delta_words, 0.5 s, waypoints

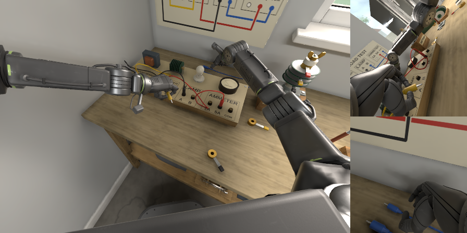R 194 451 656, -44 87 24, 49 0 87, 13, tips 14 21 91, 14 58 92, 5 36 62, -8 34 55, -18 33 50. L -20 391 378, 24 92 31, -88 34 -34, 2, tips 14 -28 90, 16 -47 91, 5 -38 53, -9 -35 47, -18 -35 42. Base. Camera 483, 0 81 58, 100 0 0

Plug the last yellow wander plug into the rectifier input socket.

R right 0 open 1t499500500i500500500m500500500r500500500l500500500 L left 30 up 19 away 55 tipaway 29 cw 25 tipleft 3 close 2t503481489i504518488m500500500r500500500l500500500 B500500500
